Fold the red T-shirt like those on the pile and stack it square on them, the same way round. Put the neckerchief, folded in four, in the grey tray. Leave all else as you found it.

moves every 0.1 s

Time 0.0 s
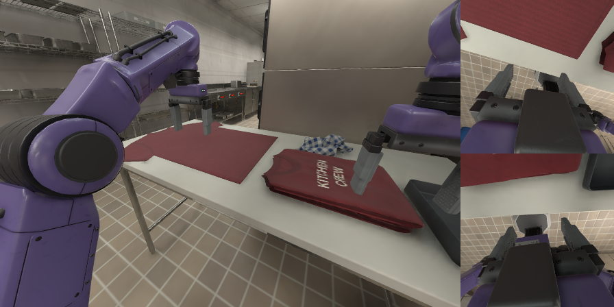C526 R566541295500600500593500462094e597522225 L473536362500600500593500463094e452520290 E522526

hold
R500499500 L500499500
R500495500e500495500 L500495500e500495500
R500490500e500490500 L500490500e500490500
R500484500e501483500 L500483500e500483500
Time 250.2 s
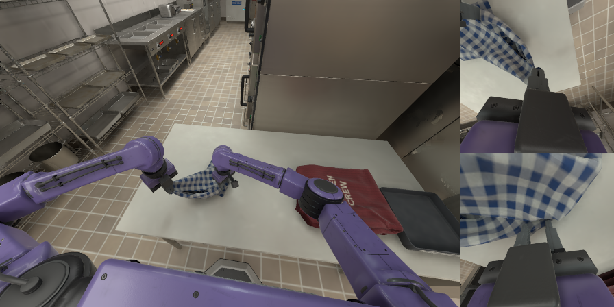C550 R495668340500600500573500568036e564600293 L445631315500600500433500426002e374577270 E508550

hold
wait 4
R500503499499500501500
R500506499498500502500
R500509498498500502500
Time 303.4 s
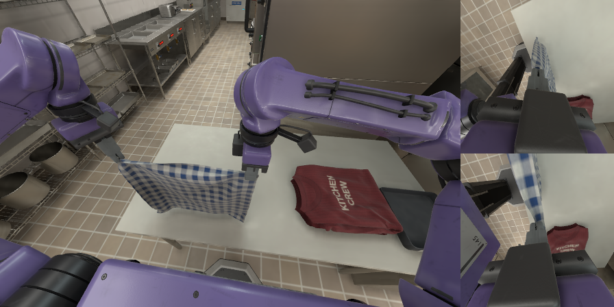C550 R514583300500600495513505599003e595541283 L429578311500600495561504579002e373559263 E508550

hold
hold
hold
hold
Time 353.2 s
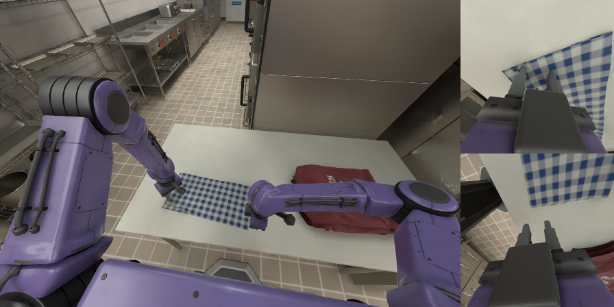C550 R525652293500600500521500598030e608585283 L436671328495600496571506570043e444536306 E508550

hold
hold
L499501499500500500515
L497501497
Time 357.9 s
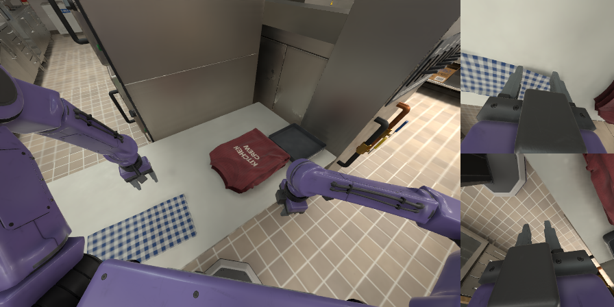C550 R549637299500600500495500600030e624577267 L414644330499600499584501554058e423518286 E508550

B500500453
L499500499 B500500463
R499500500 B500500475
B500500487
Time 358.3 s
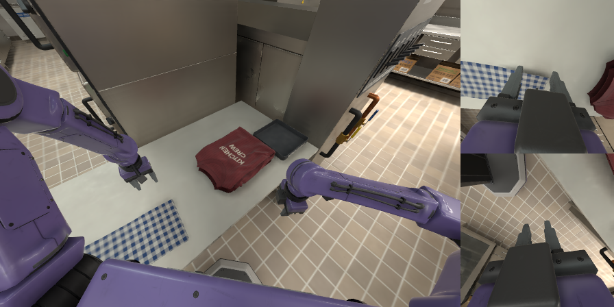C550 R549637299500600500495500600030e625577265 L414644330499600499584501554058e424518287 E508550

R498500501 L498500499 B505500496
B517500500
B533500501
R501502504499500500500 B548500501
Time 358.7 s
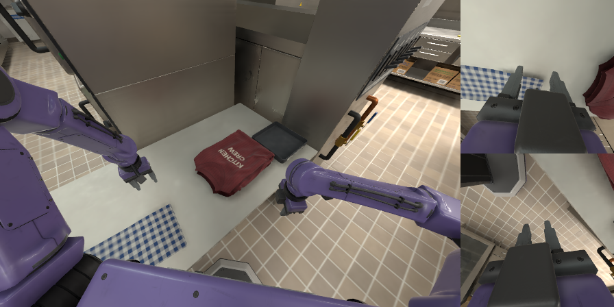C550 R549636301500600501495499600030e625577265 L414644330499600500584501554058e425518287 E508550

B556500501
B558500500
B552500500
B540500500
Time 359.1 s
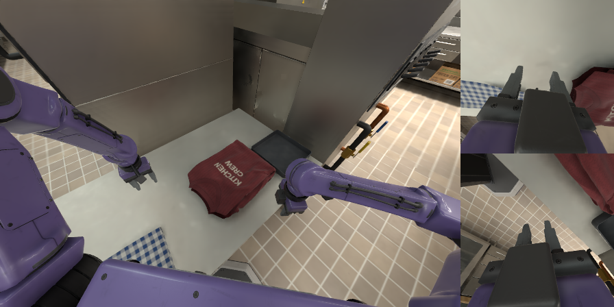C550 R549637299500600499495501600030e624577261 L414645329499600499584502554058e424518283 E508550

B524500500
B508500501
B500500505
B498500512
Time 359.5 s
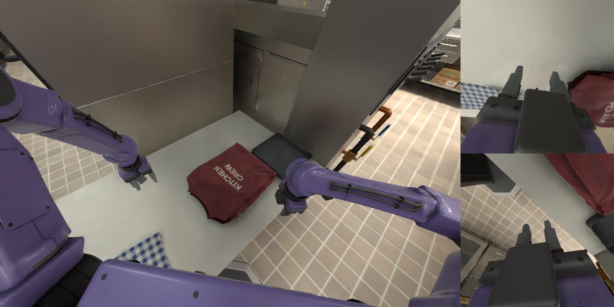C550 R549637299500600500495500600030e625577264 L414644329499600499584501554058e424518287 E508550

B500500520
B500500527
R499501503 B500500533
L499500500 B500500540
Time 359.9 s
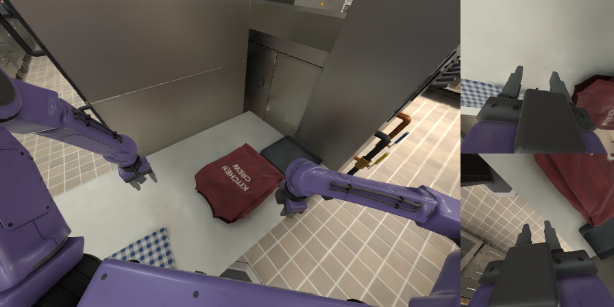C550 R549637299500600500495500600030e625577262 L414645329499600499584501554058e425518288 E508550

R499499499 B500500546
B500500552
B500500557
B500500563
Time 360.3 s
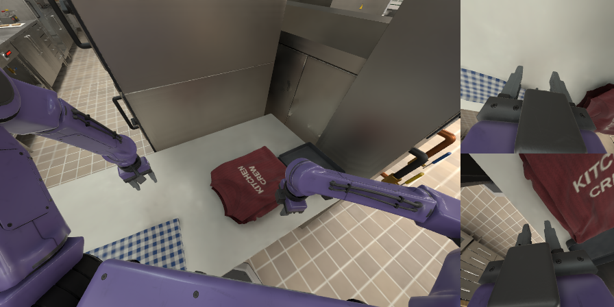C550 R549637300500600500495500600030e625577265 L414644329499600499584501554058e424518287 E508550

B500500568
L499500499 B500500573
R499499499 B500500576
B500500580
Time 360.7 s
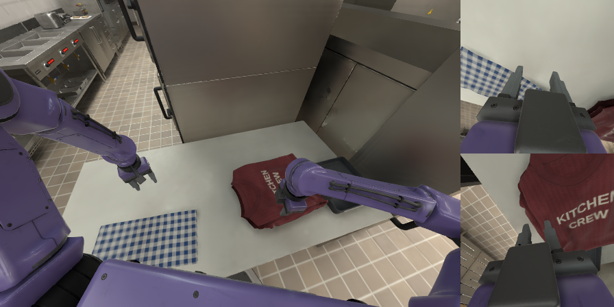C550 R549637300500600500495500600030e625577265 L413644329499600499584501554058e424518287 E508550

B500500583
B500500586
B500500588
R499500500 B500500590
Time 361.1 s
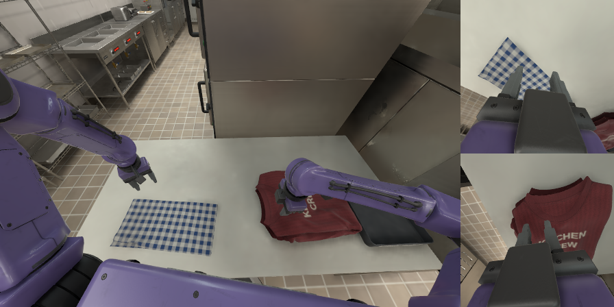C550 R548637300500600500495500600030e625577265 L413644329499600499584501554058e424518287 E508550

B500500591
B500500591
B500500591
B500500591
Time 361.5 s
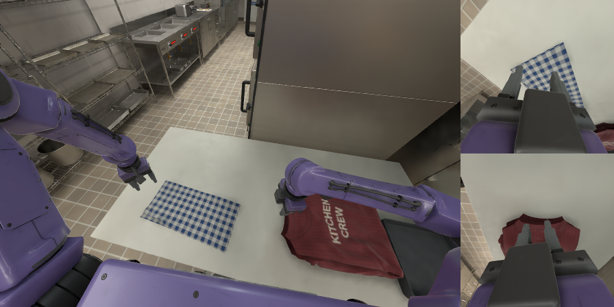C550 R548637300500600500495500600030e626577261 L413644329499600499584501554058e427518289 E508550

B500500590
B500500588
B500500585
B500500583
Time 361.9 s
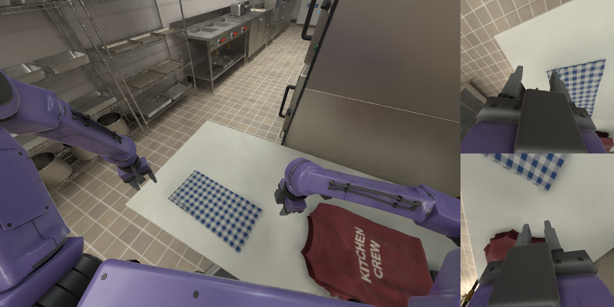C550 R548637300500600500495500600030e626577261 L413644329499600499584501554058e426518289 E508550

B500500579
B500500576
R501500499 B500500571
B500500567
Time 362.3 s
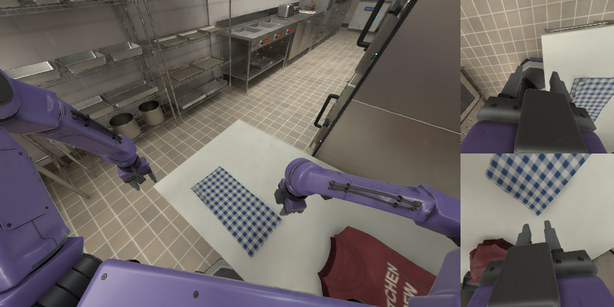C550 R548637300500600500495500600030e625577265 L413644329499600499584501554058e424518287 E508550

B500500561
B500500556
L501500500 B500500550
B500500544
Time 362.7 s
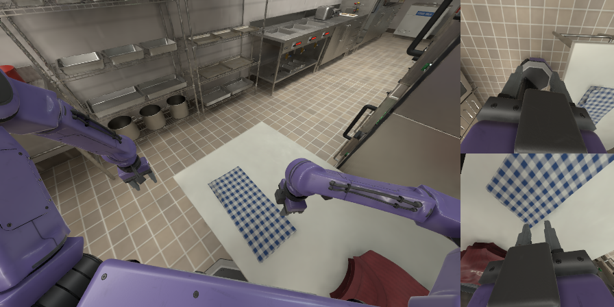C550 R549637300500600500495500600030e626577263 L414644329499600499584501554058e425518288 E508550

B500500538
B500500531
B500500525
L501499501 B500500517
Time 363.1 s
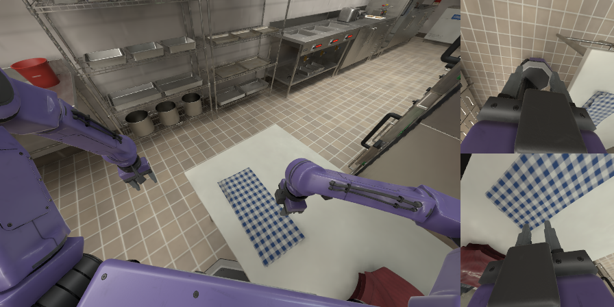C550 R549637300500600500495500600030e625577265 L414644329499600499584501554058e425518287 E508550

R501500499 B500500511
hold
L501500500
R501500500
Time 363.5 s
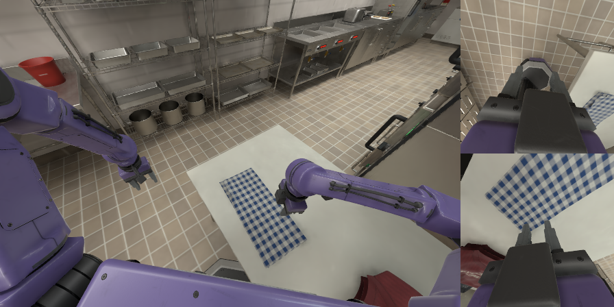C550 R549637300500600500495500600030e625577265 L414644329499600499584501554058e424518287 E508550

hold
hold
hold
E497501
E484504
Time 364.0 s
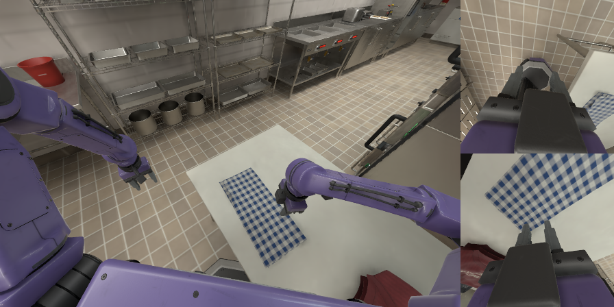C550 R548637300500600500495500600030e625577265 L413644329499600499584501554058e424518287 E508550

E469508
E464509
hold
hold
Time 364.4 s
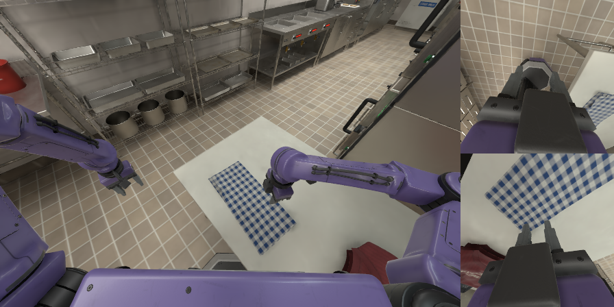C552 R539636306500600500482500598030e619576281 L402644318499600499577501564058e418517277 E501552

hold
hold
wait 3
R497501506500499500500 L508500503500504500497
R494501513500498500500 L516501506500509500496
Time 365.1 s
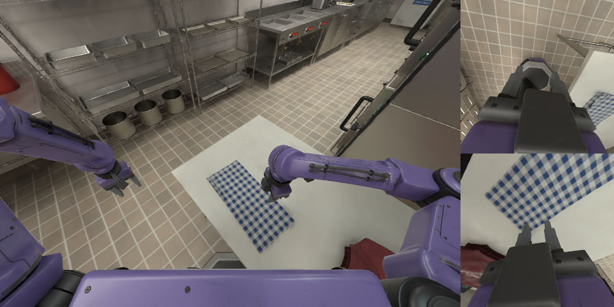C552 R539636306500600500481500598030e619576282 L401644317499600499576501564057e418517277 E500552

R490503522500496500500 L527502510500515500500
R488504529500495500500 L534503513500519500497
R486505532500495500500 L539503515500522499500
R486505533500495500500e481508517 L540503515500523499497
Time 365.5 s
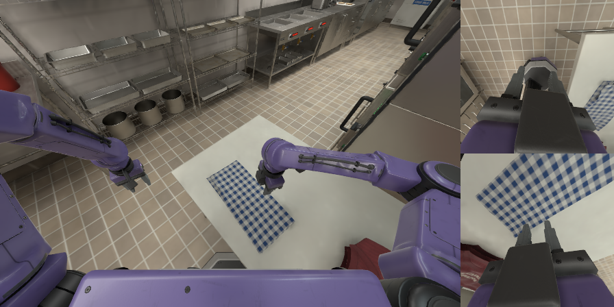C552 R535637315500600500476500597030e613577287 L412644321499600499588501547051e422517279 E500552

R486506532500495500500 L539504515500523499500
R486507531501494500500 L538504514500523500497
R485508531501494501500 L538505515501522499500
R485508530501494501500 L538505515501522499497
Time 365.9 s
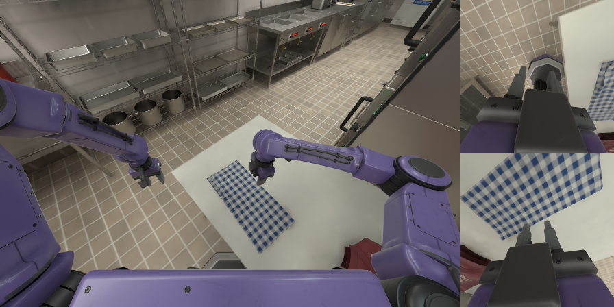C552 R530640326501600500470500595030e606580293 L425646326499600499598501521045e427519283 E500552

R485508530500495501500 L538505514501522499500
R485508529500495500500e478508513 L537505513500523499497
R486509528500495500500e477511512 L536505513500523499500
R486509528500494500500 L536506513500523499497
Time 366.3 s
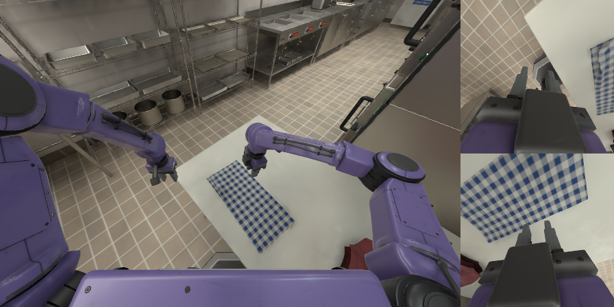C552 R525643336500600499464501593030e599582298 L438648331500600500600500495039e431522287 E500552

R486509527500494500500 L536506513500523499500
R486509527500493500500 L537506512499522498497
R486509527500493500500 L537506512499522498500
R486510527499493499500e472508509 L537506511499522498497
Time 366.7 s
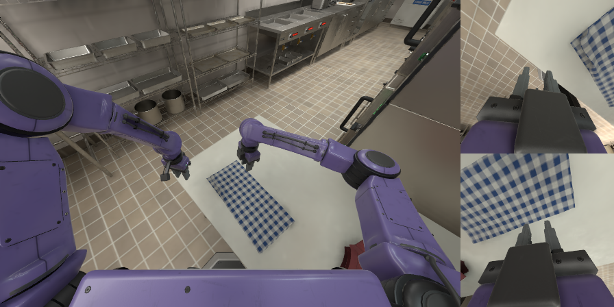C552 R520646346501600498456502590030e590584302 L451650335501600499595498468033e434526291 E500552

R486511527499494499500e471509508 L536506512499523498500
R487512526499494499500e470510507 L535507512499523498500
R487513525500494500500 L534508511499523498500
R486514524500493500500 L533510511499522498500
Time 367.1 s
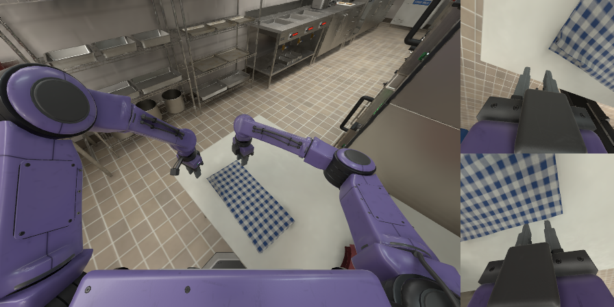C552 R516649354502600497451504587030e579587304 L462652339503600497584496446030e437531295 E500552

R486517523500493500500 L532512510500522498500
R486520521499493499500 L529514510500522498500
R487523519499495499500 L525517509500519498500
R487525516500496500500 L521520509499515498500
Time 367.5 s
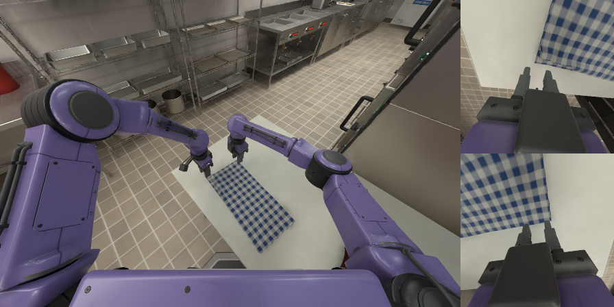C552 R510656363503600495443506582030e567590306 L474657343504600495565494424030e440539300 E500552

R489526512 L516523507
R492524508501499500500 L511523505
R496517504 L506517502
L503508501501500500500
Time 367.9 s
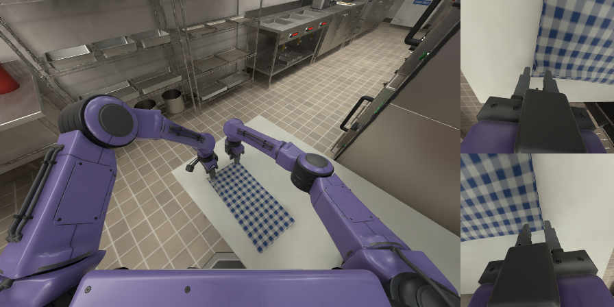C552 R508664366503600495441506581030e558592305 L478664345504600494559492420030e443547303 E500552

L501502500
hold
hold
R502504502 L501504501
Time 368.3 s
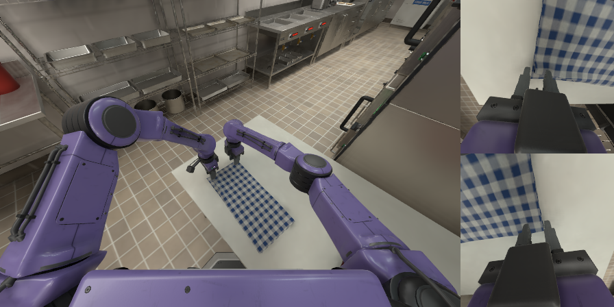C552 R507665366503600496441505581030e557593305 L478665345504600494559493419030e444547303 E500552

R503509504 L502508503
R505513504 L504512504
R505512504 L504512505
R503508503 L503509503
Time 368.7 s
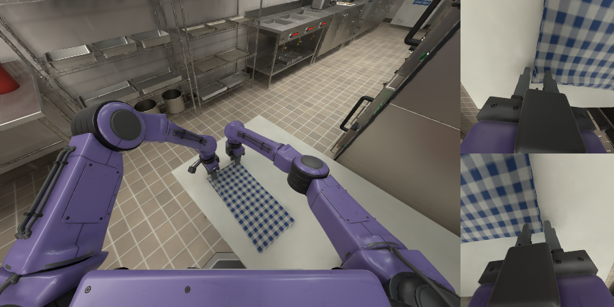C552 R509668367503600496441505581030e556594304 L479668346504600494559493419030e445550304 E500552

hold
hold
hold
hold
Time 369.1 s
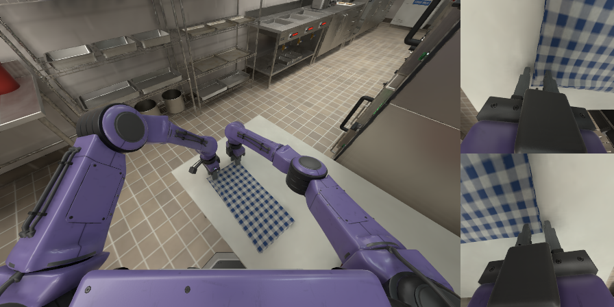C552 R509669368503600496441505581030e555594304 L480669346504600494559493419030e445551305 E500552

R501501500 L500501500
R501502500 L500503500
R500503500 L500504500
R500503500 L500504500
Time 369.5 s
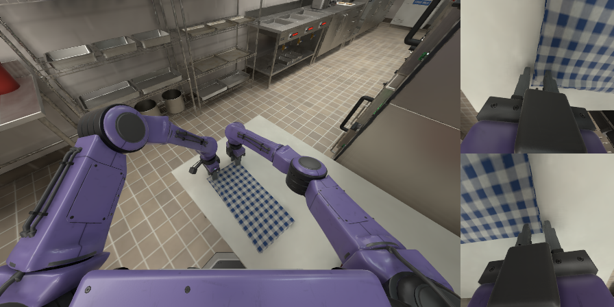C552 R509670368503600496441505581030e555594304 L480670347504600495559493419030e445552305 E500552

R500504500 L500504499
R500504500
R500505500
L500504500499500500500
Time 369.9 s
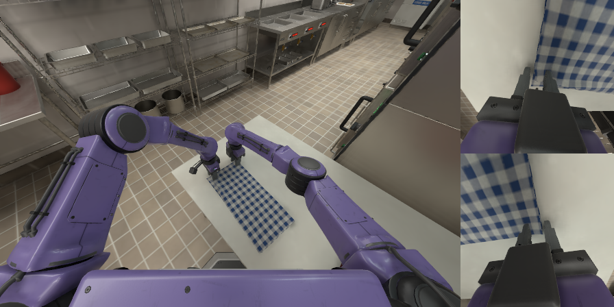C552 R509671368503600496441505581030e554595304 L479670347504600495559494419030e445552305 E500552

hold
R500504500
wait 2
R500504500499500500497 L500503500499500499497
hold
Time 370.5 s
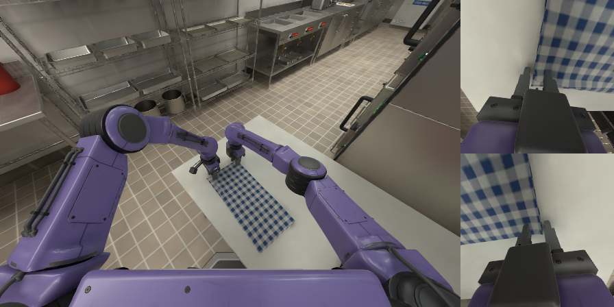C552 R509670368503600497441504581028e554595304 L480670347504600495559494419029e446552306 E500552

R500503500499499500497
L501503499499500500497
R500503500499500500497
L501503499500500500497
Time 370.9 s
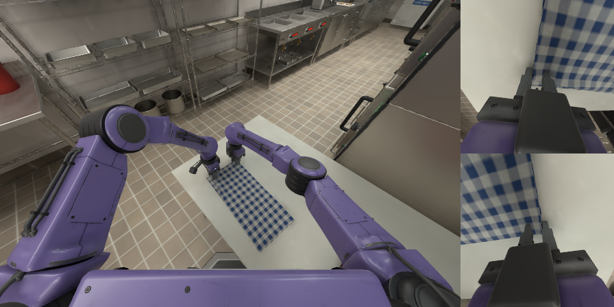C552 R509670368503600496441505581022e554595304 L480670347504600495559493419024e446552305 E500552

R500504500500500500497
L500503500500500500497
R500504500500500500497
L500504500499500500497
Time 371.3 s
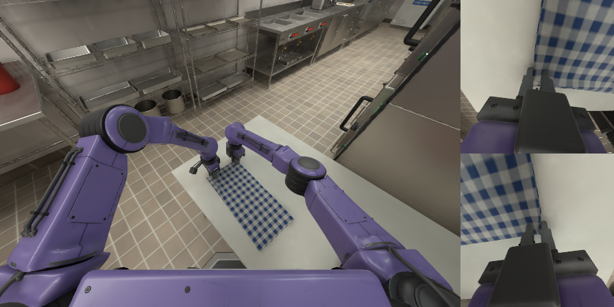C552 R509670368503600496441505581018e554595304 L480670347504600495559494419019e446552305 E500552

hold
R501503500 L500504500499500500497
hold
R502504499 L501504499
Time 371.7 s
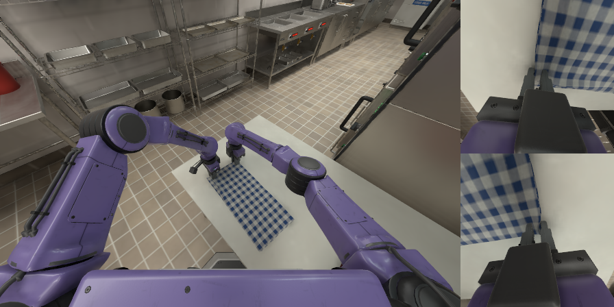C552 R509670368503600496441505581018e554595304 L480670347504600494559493419016e446552305 E500552

R502504499499500499497 L501504498
R502503498499500499508 L502503498499500499500
R502503498498500499500 L502503497
R502503498498499499508
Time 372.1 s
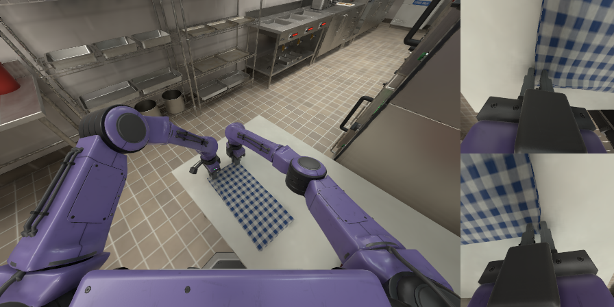C552 R510670368503600495441506581017e555594304 L480670346505600493559492420015e445552305 E500552

R502504498 L502504497499500499497
R503503497498500498508 L502504497498500499496
L502503497
R503503497497500498500 L502503497498500499500
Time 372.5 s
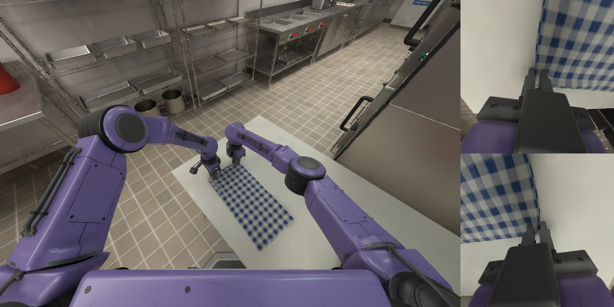C552 R510670367505600494441508581014e554594304 L481670346506600492559490420013e445553305 E500552

R503504497497500498508 L502503497498500498500
R503504496 L503503496497501498500
R503504496498500499508
R503503496
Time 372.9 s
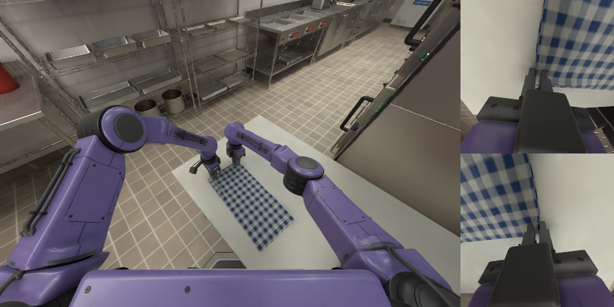C552 R510670367506600492441510580013e553594304 L481670345507599491558488420013e444553305 E500552

hold
hold
R502503497499500499508
R502503498
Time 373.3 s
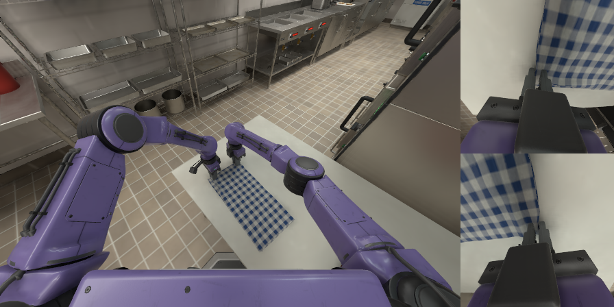C552 R511670366506599492441511580011e553594304 L481670345507599490558488420013e444553305 E500552

R502503498499500500508
hold
hold
R501503500
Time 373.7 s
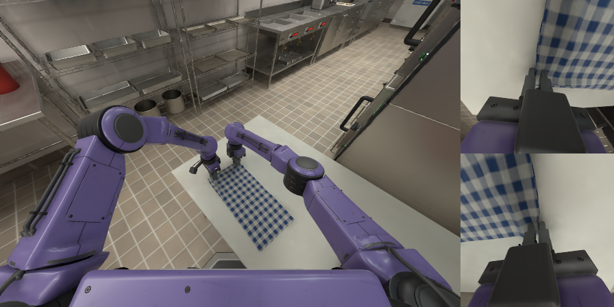C552 R511670366506599491441511580011e553594304 L481670345507599490558488420013e444553306 E500552

hold
hold
hold
R502503499500500500505 L502503497499500499497
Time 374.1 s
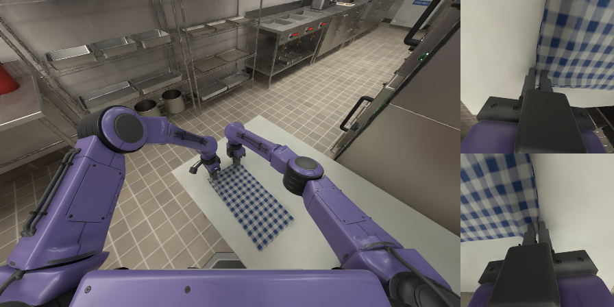C552 R511670366506599491441511580010e553594304 L481670345507599490558488420013e444553306 E500552

L502503497499500499497
R502502498500500500505 L501502498499500499497
R502503499500500500505
R502503500500500500505 L500503500499500500497
